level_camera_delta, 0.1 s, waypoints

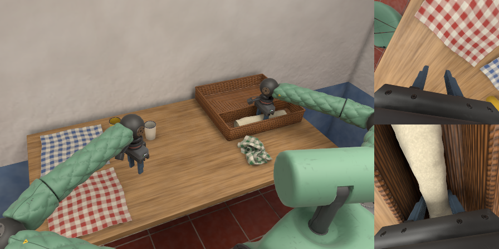R 425 990 1274, 0 100 0, -39 0 92, 48. L -168 895 832, 0 100 0, -76 0 65, 40. Base. Camera 1019, 2 63 78, 100 -4 0

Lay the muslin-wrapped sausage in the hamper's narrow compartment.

R500502499500501500497 L499500500500500500500
